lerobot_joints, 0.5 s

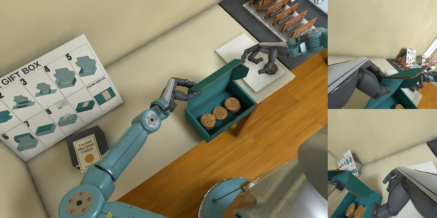R joints 100 63 -133 95 20 32 139, 476 -210 101, -22 92 -32, 96 15 -23, 41, tips 14 9 117, 15 85 118, 6 43 74. L joints 87 49 -103 107 135 -5 17, 485 31 158, -25 -88 -41, -97 25 5, 4, tips 16 -29 124, 22 -49 125, 4 -47 124. Torso joints 293. Base. Camera 162 284 900, 38 -16 -91, -50 -86 -6
{"right_j1.pos": 100.0, "right_j2.pos": 63.3, "right_j3.pos": -132.6, "right_j4.pos": 95.2, "right_j5.pos": 20.4, "right_j6.pos": 31.5, "right_j7.pos": 138.8, "right_grip.pos": 42, "right_thumb_x.pos": 14.4, "right_thumb_y.pos": 8.6, "right_thumb_z.pos": 116.9, "right_index_x.pos": 15.1, "right_index_y.pos": 85.2, "right_index_z.pos": 117.9, "right_middle_x.pos": 5.9, "right_middle_y.pos": 43.3, "right_middle_z.pos": 74.3, "left_j1.pos": 86.7, "left_j2.pos": 49.1, "left_j3.pos": -103.2, "left_j4.pos": 107.2, "left_j5.pos": 134.8, "left_j6.pos": -4.9, "left_j7.pos": 17.0, "left_grip.pos": 4, "left_thumb_x.pos": 15.7, "left_thumb_y.pos": -29.1, "left_thumb_z.pos": 124.3, "left_index_x.pos": 22.1, "left_index_y.pos": -48.6, "left_index_z.pos": 124.6, "left_middle_x.pos": 4.2, "left_middle_y.pos": -46.8, "left_middle_z.pos": 124.4, "t1.pos": 292.7, "forward.pos": 0.0, "left.pos": 0.0, "turn_left.pos": 0.0}

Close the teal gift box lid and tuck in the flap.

{"right_j1.pos": 100.0, "right_j2.pos": 63.2, "right_j3.pos": -132.7, "right_j4.pos": 95.1, "right_j5.pos": 20.3, "right_j6.pos": 31.7, "right_j7.pos": 138.8, "right_grip.pos": 69, "right_thumb_x.pos": 15.9, "right_thumb_y.pos": -5.8, "right_thumb_z.pos": 123.3, "right_index_x.pos": 19.1, "right_index_y.pos": 100.1, "right_index_z.pos": 124.3, "right_middle_x.pos": 4.4, "right_middle_y.pos": 66.3, "right_middle_z.pos": 114.5, "left_j1.pos": 86.5, "left_j2.pos": 49.1, "left_j3.pos": -103.0, "left_j4.pos": 107.2, "left_j5.pos": 134.8, "left_j6.pos": -5.1, "left_j7.pos": 17.0, "left_grip.pos": 0, "left_thumb_x.pos": 15.6, "left_thumb_y.pos": -44.5, "left_thumb_z.pos": 120.0, "left_index_x.pos": 20.3, "left_index_y.pos": -39.4, "left_index_z.pos": 120.4, "left_middle_x.pos": 4.6, "left_middle_y.pos": -42.0, "left_middle_z.pos": 122.1, "t1.pos": 292.8, "forward.pos": 0.0, "left.pos": 0.1, "turn_left.pos": 0.0}
